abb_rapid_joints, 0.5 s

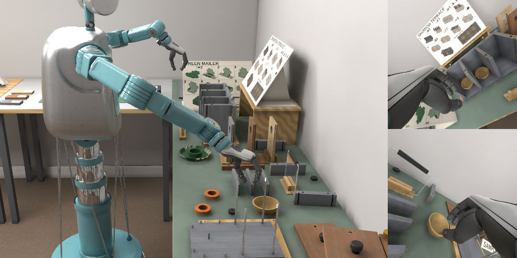R joints 82 63 -112 75 21 -41 102, 567 -565 107, 23 -19 -95, 75 -59 30, 23, tips 15 28 124, 22 66 125, 4 66 125. L joints 69 70 -52 125 62 -82 50, 459 308 302, 0 0 -100, -100 0 0, 22, tips 15 -28 125, 21 -65 126, 4 -65 126. Torso joints 378. Base. Camera 116 -1791 788, 19 91 -36, 98 -19 2
T_ROB_R: MoveAbsJ [82.0,63.5,-111.8,75.1,20.9,-41.2,101.7], vmax, fine, tool0;
T_ROB_R: g_MoveTo 23.4;
T_ROB_R: Set_thumb [15.1,27.6,124.0];
T_ROB_R: Set_index [21.6,65.8,125.5];
T_ROB_R: Set_middle [3.9,66.2,125.2];
T_ROB_L: MoveAbsJ [68.9,70.1,-52.2,125.0,61.9,-82.2,50.1], vmax, fine, tool0;
T_ROB_L: g_MoveTo 22.1;
T_ROB_L: Set_thumb [14.8,-28.2,124.5];
T_ROB_L: Set_index [20.6,-65.4,125.7];
T_ROB_L: Set_middle [4.1,-65.1,125.6];
Set_torso [378.0];
Set_base [0.0,0.0,0.0];

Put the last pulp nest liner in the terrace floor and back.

T_ROB_R: MoveAbsJ [79.5,62.1,-111.3,72.7,19.0,-39.9,104.0], vmax, fine, tool0;
T_ROB_R: g_MoveTo 23.6;
T_ROB_R: Set_thumb [15.3,28.2,124.0];
T_ROB_R: Set_index [21.5,65.9,125.5];
T_ROB_R: Set_middle [4.0,66.3,125.2];
T_ROB_L: g_MoveTo 21.7;
T_ROB_L: Set_thumb [14.8,-27.5,124.5];
T_ROB_L: Set_index [20.6,-65.0,125.7];
T_ROB_L: Set_middle [4.1,-65.2,125.5];
Set_base [0.0,0.2,0.0];
